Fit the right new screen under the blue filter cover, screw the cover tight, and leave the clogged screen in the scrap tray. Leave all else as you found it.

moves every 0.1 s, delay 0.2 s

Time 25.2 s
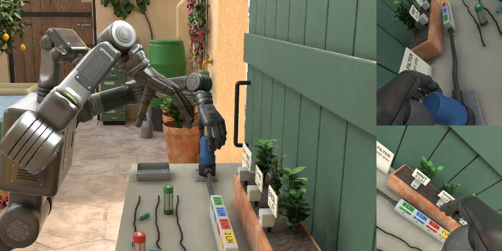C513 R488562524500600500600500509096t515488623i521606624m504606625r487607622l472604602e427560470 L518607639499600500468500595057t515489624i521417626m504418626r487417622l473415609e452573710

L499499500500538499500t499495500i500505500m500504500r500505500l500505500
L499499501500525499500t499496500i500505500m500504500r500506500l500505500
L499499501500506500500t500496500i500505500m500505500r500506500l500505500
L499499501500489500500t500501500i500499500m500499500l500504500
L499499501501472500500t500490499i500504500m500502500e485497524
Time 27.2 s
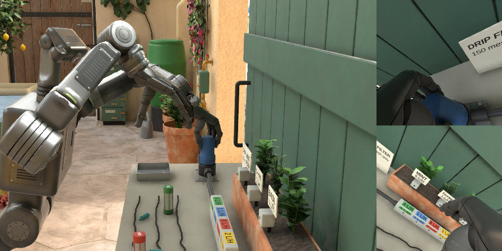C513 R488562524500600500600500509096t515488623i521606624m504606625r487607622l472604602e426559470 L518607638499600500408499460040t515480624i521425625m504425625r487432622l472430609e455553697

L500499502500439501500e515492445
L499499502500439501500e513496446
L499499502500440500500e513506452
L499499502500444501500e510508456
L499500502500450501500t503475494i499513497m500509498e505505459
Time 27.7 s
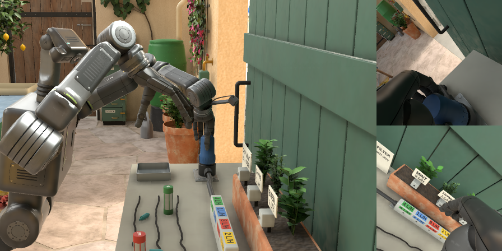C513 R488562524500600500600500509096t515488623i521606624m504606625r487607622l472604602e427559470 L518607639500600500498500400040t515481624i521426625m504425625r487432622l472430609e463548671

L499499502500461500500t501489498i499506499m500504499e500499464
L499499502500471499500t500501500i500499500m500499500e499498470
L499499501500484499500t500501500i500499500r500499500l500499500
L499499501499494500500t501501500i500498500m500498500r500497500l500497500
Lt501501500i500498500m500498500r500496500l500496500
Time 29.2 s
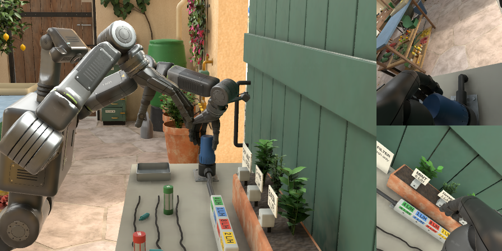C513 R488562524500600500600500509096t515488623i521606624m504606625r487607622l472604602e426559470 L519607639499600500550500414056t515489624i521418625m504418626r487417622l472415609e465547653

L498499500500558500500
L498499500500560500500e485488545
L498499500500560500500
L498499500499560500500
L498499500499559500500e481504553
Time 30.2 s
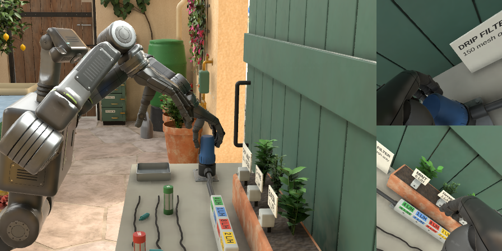C513 R488562524500600500600500509096t515488623i521606624m504606625r487607622l472604602e426559470 L518606638499600500401499486056t515489624i521418625m504418626r487417622l472415609e449542696

L500500502499548500500
L499500502500547500500e505538516
L499499502500548500500e513550509
L499499502500548500500e520554499
L499501503499552500500
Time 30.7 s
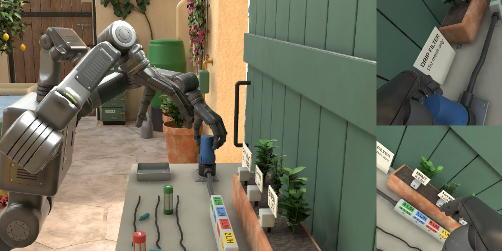C513 R488562524500600500600500509096t515488623i521606624m504606625r487607622l472604602e426559470 L518606638500600500424500566056t515489624i521418625m504418626r487417622l472415609e445557711

L499500502499555500500t500496500i500502500m500503500r500502500l500502500
L499499501499554500500t500494500i500505500m500505500r500505500l500505500
L498498500500548499500t500494500m500505500
L498499500500538499500t500495500i500505500m500506500r500505500l500504500
L499499501500527499500t500496500i500505500m500506500r500506500l500504500
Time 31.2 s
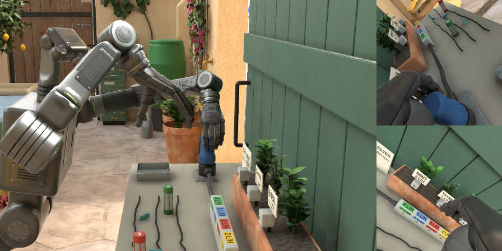C513 R488562524500600500600500509096t515488623i521606624m504606625r487607622l472604602e426559470 L518607639499600499502501600049t515485624i521422625m504421626r487420622l472419609e457575704

L499499501500508500500t500501500i500505500m500501500l500504500
L499499502501491500500t500492499m500502499r500505500l500506500
L499499502501473500500t500480496i499509498m500505498
L499499502501461500500t502470493i499513497m501508498e479496532
L499499501500451500500t503473493i499515497m501509498
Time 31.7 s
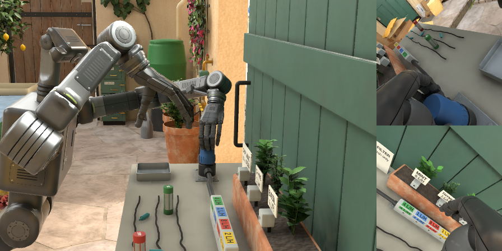C513 R488562524500600500600500509096t515488623i521606624m504606625r487607622l472604602e426559470 L517606639499600500523500597043t515482624i522425626m504424626r487428622l472426609e462577696

L499499500500445500500t503473492i499517496m501511497r500503500l500502500e472485533
L499499499500445499500e474476525
L499499499500449499500m500512497
L500498500500451500500
L500499500499452500500
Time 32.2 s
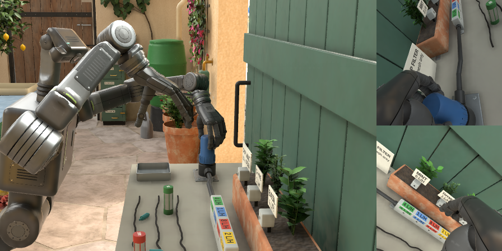C513 R488561524500600500600500509096t515488623i521606624m504606625r487607622l472604602e426560470 L517606639500600501442499582040t515480624i522425625m504424625r487432622l472429609e450571711

L500499500500451500500e501475489
L500499500500448500500
L500499500500444500500
L500499501500441500500e518475463
L501499501500440500500
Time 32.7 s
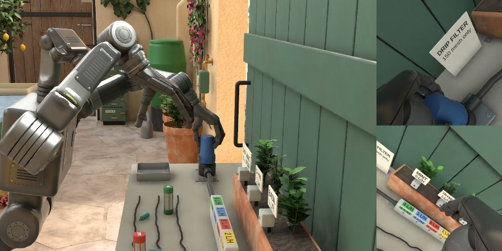C513 R488562524500600500600500509096t515488623i521606624m504606625r487607622l472604602e427560470 L518606638499600500401499512040t515480624i522425625m503425625r487432622l472429609e448559709

L501499501500440500500e522480448
L500499502500439500500e520484446
L500499502500440501500e517486444
L500499502500439501500e516494445
L499499502500440500500e514501450
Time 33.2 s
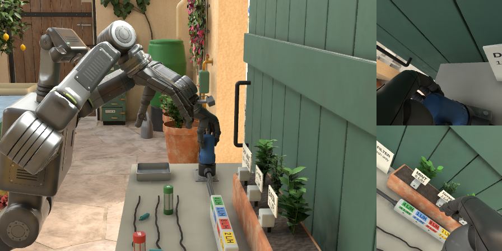C513 R488562524500600500600500509096t515488623i521606624m504606625r487607622l472604602e427559470 L518606638500600500439500421040t516480624i522425625m503425625r487432622l472429609e458549687

L499499502500440500500e512505452
L499499502500443500500e511508455
L498499502500449501500t502475494i499514497m501509498e505504458
L498499502500460500500t501488498i499507499m501504499e501500464
L499499502500472500500t500501500i500499500m500499500e498498469
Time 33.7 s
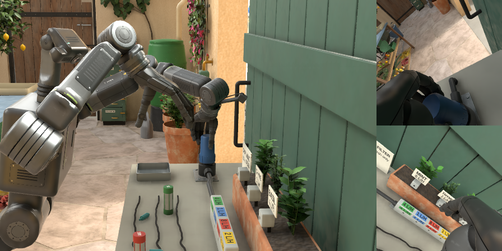C513 R488562524500600500600500509096t515488623i521606624m504606625r487607622l472604602e427559470 L519606639499600500534500406040t515480624i522425625m503425625r487432622l472429609e465549663

L499499501500484499500r500499500l500499500
L499499501t500501500i500498500m500498500r500498500l500498500
Lt501501500i500498500m500498500r500497500l500497500
Lt501503500i500496500m500497500r500495500l500495500
L499499501500500500500t500508500i499494500m500495500r500488500l500489500
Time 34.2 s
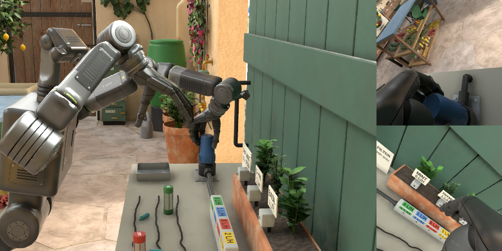C513 R488562524500600500600500509096t515488623i521606624m504606625r487607622l472604602e427559470 L519606639500600500565500424045t515483624i522423625m503423626r487430622l472428609e465548651

Lt500506500i499496500r500488500l501491500
Lt500503500l501493500
L499500501500502500500m501499500r500497500l500497500
L498500501500509500500t500499500
L498499501500519500500e497493511
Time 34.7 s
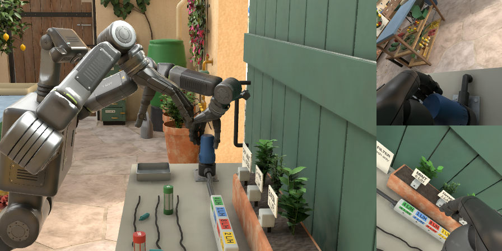C513 R488562524500600500600500509096t515488623i521606624m504606625r487607622l472604602e427559470 L519606639500600500565500424057t515490624i521418625m503418626r487417622l473416610e465549651

L499498501500531500500
L500498500499542500500e490483523
L499498500499552500500
L498499500499557500500e486483540
L498499500500560500500e487492549
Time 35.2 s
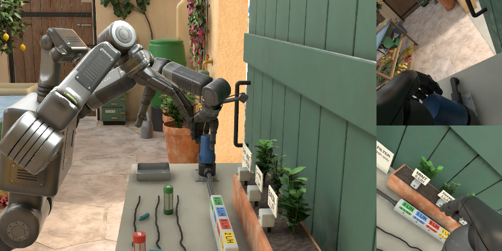C513 R488562524500600500600500509096t515488623i521606624m504606625r487607622l472604602e427559470 L519606639499600500522500403056t515489624i521418625m504418626r487417622l472415610e463544657

L498499500499560499500e488501555
L498499500499560499500
L498498500499560499500
L498499500500561500500e481512554
L498499501500560500500
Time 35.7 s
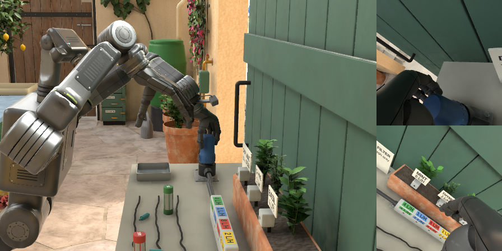C513 R488562524500600500600500509096t515488623i521606624m504606625r487607622l472604602e427559470 L518606638499600499429499430056t515489624i521418625m504418626r487417622l472415610e455540681

L498500501500557500500e483522545
L498500502499554500500
L498500502499551500500
L499500502499548500500
L499500502499547500500e504538516
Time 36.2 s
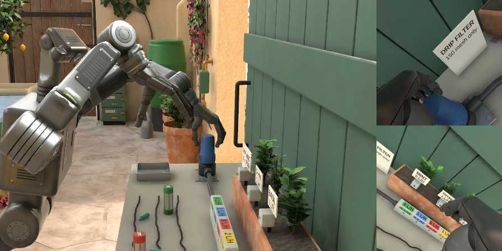C513 R488562524500600500600500509096t515488623i521606624m504606625r487607622l472604602e426560470 L518606638499600500402499521056t515489624i521418625m504418626r487417622l472415610e446549705

L499500501499547500500e512547508
L499500502499548500500e519553499
L499500503500551500500e523545487
L499500502500555500500t500498500i500502500m500502500r500502500
L499498501499554499500t500495500i500505500m500505500r500505500l500504500
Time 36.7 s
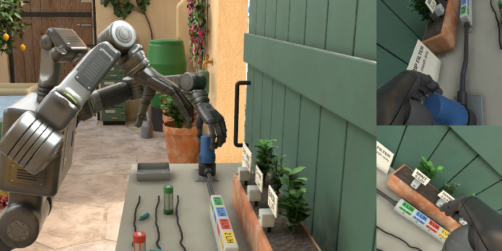C513 R488562524500600500600500509096t515488623i521606624m504606625r487607622l472604602e427560470 L518606639499600500449500586056t515489624i521418625m504418626r487417622l472415610e449569711

L499499500499549499500t500495500i500505500m500505500
L499499501500539499500t500495500i500505500m500505500r500505500
L499499501500528500500t500496500i500505500m500505500r500506500l500503500
L499499501500510500500t500496500i500505500m500505500r500506500l500503500e505496490
L498499501501493500500t500497500i500502500m500501500r500505499l500506500
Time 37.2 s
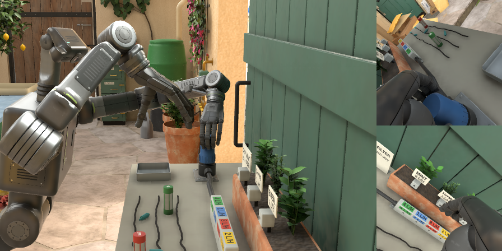C513 R488562524500600500600500509096t515488623i521606624m504606625r487607622l472604602e426559470 L518606639500600499526501597045t516483624i521423625m504424626r487423622l472419610e461578697

L498499502501475500500t500486498i500506499m500502499l500506500
L499499502501462500500t502475494i499511498m500506498
L499499501500452500500t504472492i499514497m500508497e475495536
L499498500500446499500t504472492i499517496m500511497r500501500
L499498499500444499500t503473493r500503500l500503500e474479527
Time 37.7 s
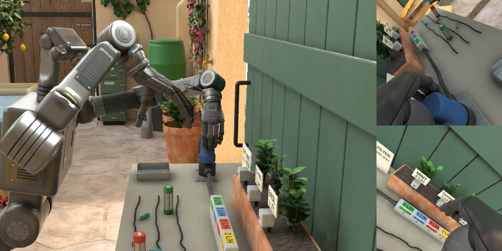C513 R488562524500600500600500509096t515488623i521606624m504606625r487607622l472604602e426559470 L518606639499600500496500600041t514480624i521424625m504424626r487429621l472427610e459577701

L499498499500447499500
L499498499500449500500e487474507
L500499500499450500500
L500499500499449500500
L500498500500446500500e508473480
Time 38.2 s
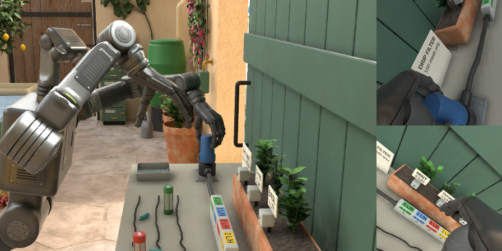C513 R488562524500600500600500509096t515488623i521606624m504606625r487607622l472604602e426560470 L518606639499600500419499559041t515480624i521424625m504425625r487432621l472430610e448568712

L500499500500443500500
L501499500500442500500
L501499501500441500500e522478454
L501499501500439501500e521477447
L501499501500438500500
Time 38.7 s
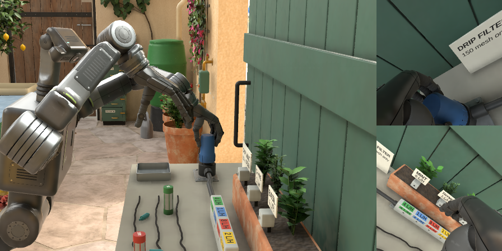C513 R488562524500600500600500509096t515488623i521606624m504606625r487607622l472604602e426559470 L518606638500600499405499470041t515480624i521425625m504425625r487432621l472430610e453556702

L500499502501439501500e516484443
L500499502500439501500e511482441
L500499502500439500500
L499499503500440500500e512505452
L499499503500444501500e510508456
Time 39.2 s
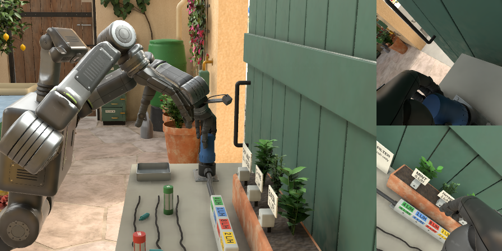C513 R488562524500600500600500509096t515488623i521606624m504606625r487607622l472604602e427559470 L518605638500600500477500403041t514481624i521425625m504425625r487432621l472430610e461547676

L499499503500449501500t504476494i500514498m501508498e505503455
L498499502500460500500t502490498i500506499m500503499e502501462
L498499502499471500500t501500500i500499500m500499500e500500470
L499499501499483500500t500501500i500498500r500499500l500499500
Li500498500m500498500r500497500l500497500e500502489
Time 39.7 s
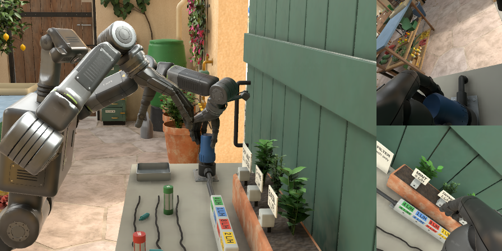C513 R488562524500600500600500509096t515488623i521606624m504606625r487607622l472604602e427559470 L518605639500600501557501418042t514482624i521425625m504425625r487432621l472430610e465548655

Lt501500500i500497500m500497500r500496500l500496500
Lt501503500i500495500m500495500r500494500l500494500
Lt501507500i500494500m500494500r500489500l501491500
Lt501506500i500497500m500496500r500490500l501492500
Lt501502500l500493499
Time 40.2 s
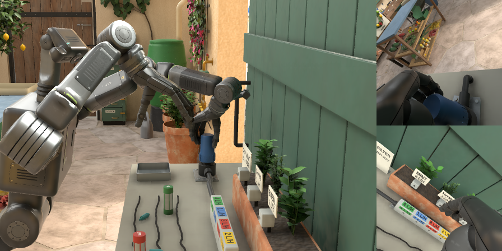C513 R488562524500600500600500509096t515488623i521606624m504606625r487607622l472604602e427559470 L518605639499600501565501424051t514486624i521420625m504420625r487426621l472424610e465548650

hold
L499500500
hold
hold
hold
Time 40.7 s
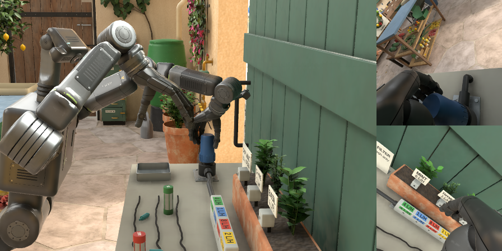C513 R488562524500600500600500509096t515488623i521606624m504606625r487607622l472604602e427559470 L519605639499600500565501424057t515489624i521418625m504418625r487417621l472415609e465548650

L498499501499508500500
L498499501499517500500e497493511
L499498501500530500500e495490519
L499498500500540499500
L499498500500550499500
L498499500499556500500e486481537
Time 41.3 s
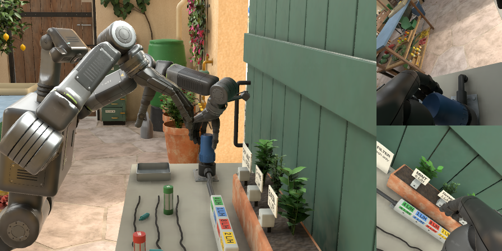C513 R488562524500600500600500509096t515488623i521606624m504606625r487607622l472604602e427559470 L519606639499600500548500412057t515489624i521418625m504418625r487417621l472415609e464546654

L498499500499559500500e489492548
L499499500499560500500e488500556
L499499500500560499500
L498499500500559499500
L497498500500559499500e480508553
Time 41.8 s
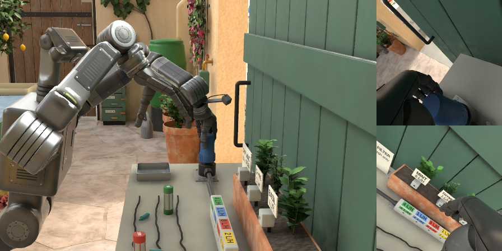C513 R488562524500600500600500509096t515488623i521606624m504606625r487607622l472604602e427559470 L518605638499600499466499406057t515489624i521418625m504418625r487417621l472415609e457539674

L497499501499560500500
L498499502499558500500e481520548
L498500502499556500500
L499500502500552500500
L499500502499548500500
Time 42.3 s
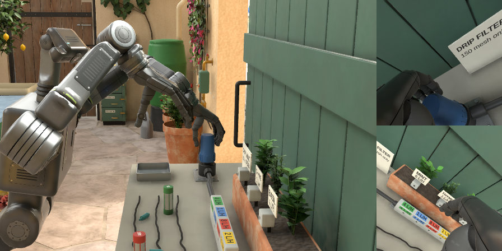C513 R488562524500600500600500509096t515488623i521606624m504606625r487607622l472604602e426559470 L518605638499600500400499491057t515489624i521418625m504418625r487417621l472415609e448545700

L499500502499547500500e503538518
L499499502499548500500e511548510
L499500502500550500500e519555501
L499499502500552500500e524548488
L498501502500555500500t500498500i500501500m500501500r500501500l500503500
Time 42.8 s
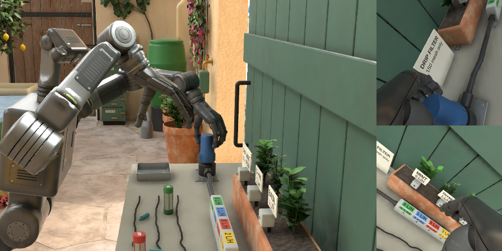C513 R488562524500600500600500509096t515488623i521606624m504606625r487607622l472604602e427560470 L518605638499600500427499568057t515489624i521418625m504418625r487417621l472415609e447562712

L499499501499555500500t500494500i500505500m500505500r500505500l500507500
L499499501499551499500t500494500
L499498500499540499500t500495500i500505500m500505500r500505500l500507500
L499499500500529500500t500496500i500505500m500505500r500505500l500507500
L499499501500512500500t500501500i500505500m500505500r500505500l500506500e508495487
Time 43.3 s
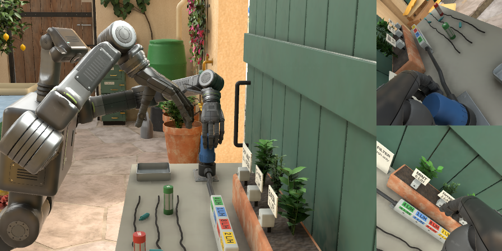C513 R488562524500600500600500509096t515488623i521606624m504606625r487607622l472604602e426559470 L518605639499600500508501600048t515485624i521422625m504421625r487421621l472421609e459577701

L499499501501494500500i499500500m500505500r500504500l500506500
L499499502501476499500t499493499i500501500m501500500r500504500l500501500
L499499501501463500500t500485498i500506499m501503499
L499499501500454500500t502478496i500511498m500506498e475495535
L499499500500448500500i499512498m500508498
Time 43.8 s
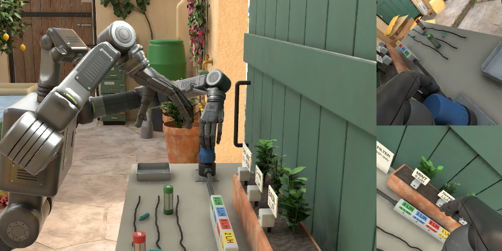C513 R488562524500600500600500509096t515488623i521606624m504606625r487607622l472604602e426560470 L518605639499600500519500598044t515484624i521425625m504426626r487428621l472430609e461576698

L499499500500446499500t502479495i499513497m500510497r500502500l501501500
L499499500500446499500
L499499500499448500500
L500499500499448500500t502480496e494475499
L500499500500448500500
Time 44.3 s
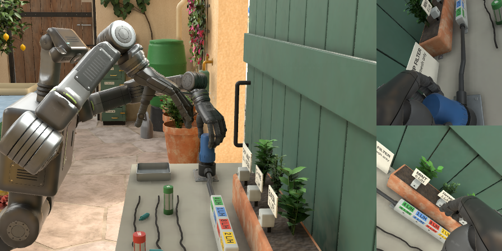C513 R488562524500600500600500509096t515488623i521606624m504606625r487607622l472604602e426560470 L518605639500600501439499579041t515481624i521425625m504425625r487431621l473430609e450571712

L500499500500446500500
L500499500500443500500e515475471
L500499500500441500500
L500499501500440500500
L500499501500440500500e524485450
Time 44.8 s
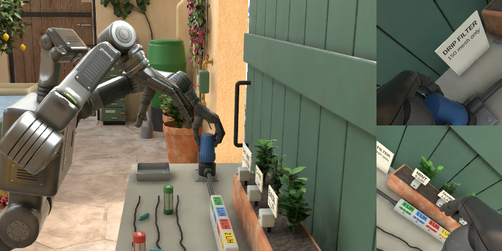C513 R488562524500600500600500509096t515488623i521606624m504606625r487607622l472604602e427560470 L518605638499600500400499501041t515481624i521426625m504425625r487432621l473430609e451560706

L500499501500440501500e521486448
L499499501501441501500t503479495m500509498e515480444
L499499501501442501500e508475441
L499499501501445500500e506484448
L499498501500452499500
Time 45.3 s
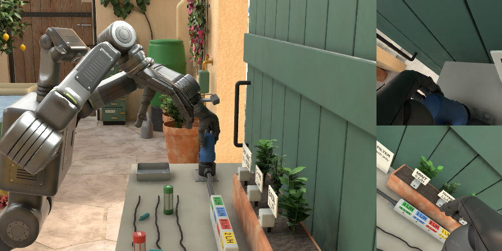C513 R488562524500600500600500509096t515488623i521606624m504606625r487607622l472604602e427559470 L518605638499600499439499421041t515481624i521426625m504425625r487432621l473430609e461551683

L499497501500463500500e507505471
L499495502500474500500e504500476
L499494501500486500500e500497485
hold
hold
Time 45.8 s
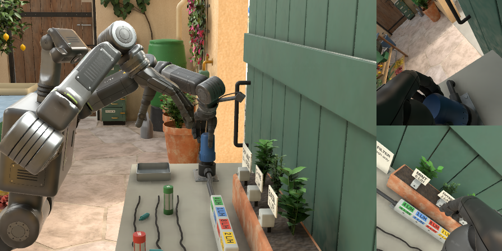C513 R488562524500600500600500509096t515488623i521606624m504606625r487607622l472604602e427559470 L519604639499600500518500402040t517481624i521426625m504426625r487432621l473430609e464548664

hold
hold
Lt500479495
R499499502t500502501i500498501m500497500r500497500l500498501 L499498501
R501501509t500508501i500492501m500492500r500492500l500494503 L499491501
R503503519t500511501i500489501m500488500r500488500l500492504 L499482501
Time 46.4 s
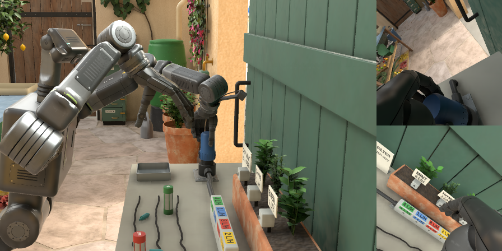C513 R488562524500600500600500509096t515488623i521606624m504606625r487607622l472604602e427560470 L519604639499600500522500403040t517481624i521426625m504426625r487432621l473430609e464547663

R508507535500501499500t500512500i500488500m500488500r500488500 L499468501e492484491
R511510547500502499500t500512500i500489500m500488500r500488500l501495502 L499457501e485474483
R513512554500503499500t500513500i500489500m500488500r500488500l501493503 L498450503500501500500e482470479
R513513556500503499500t500514500i500488500m500488500r500488500l500488503 L497454506500503500500e481473483
R514513558500503498500t500512500i500489500m500488500r500488500l500485502 L495465518500508499500e482475504
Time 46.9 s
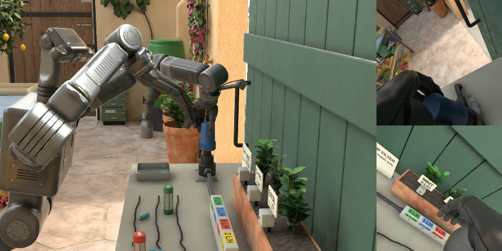C513 R491564536500600500600500507072t515503624i521590625m504591625r488591622l472595607e432554474 L519592639499600500522500402040t516481624i521426625m504426625r487432621l473430609e461541660

R514513558500502498500t500504500i500498500m500499500r500495500l500491500 L492481530500513499500e481478526
R514513558500502498500t501519497i500490499m500495499r500495500l500493499 L490492541500516500500e478481543
R514513558500502499500t500501500i500496500m500496500l500500499 L488498545500518500500e477485548
R514512556500502499500t500500501l500497500 L488500545500519500500e476489550
R514513556501502498500t499494501 L487501544500520500500e474494550
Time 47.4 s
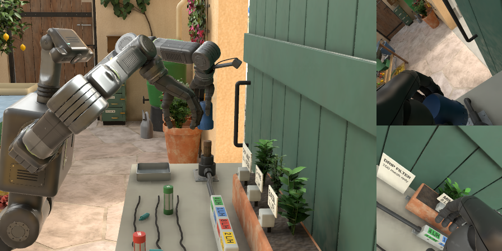C513 R498572564503600500600497503042t515521624i521576625m504578625r488576622l473578609e447543491 L516579649500600500507500400040t516481624i521426625m504426625r487432621l473430609e451529665

R514512556501503498500 L488500544500520500500e475500551
R515514557 L487501545500520500500t499479495e476510556
R515512556500502498500 L488500544500519500500e477517556
R514514556500502498500 L488501544500519500500e476523555
R514512556500503498500 L489500543500519500500e474526552
